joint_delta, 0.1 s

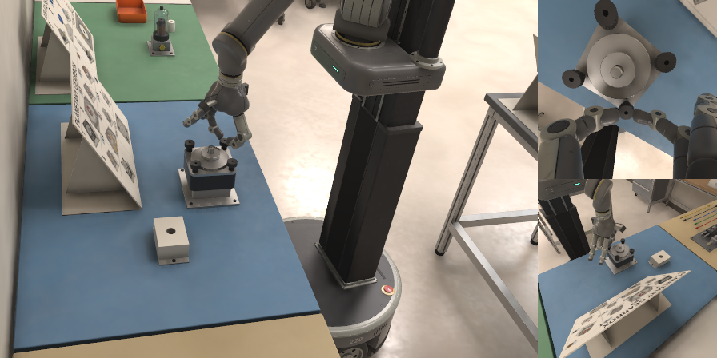R joints -50 45 -44 131 59 37 6, 446 65 120, 0 0 -100, 43 -90 0, 18, tips 0 -24 158, 30 116 164, 0 18 160, -30 119 162. Torso joints 884. Base. Camera 960 1364 1044, -37 -72 -59, -92 37 12

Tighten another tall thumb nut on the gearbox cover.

R478516475500514524596485t500505498i500503497m500491496r500500500 B500500500
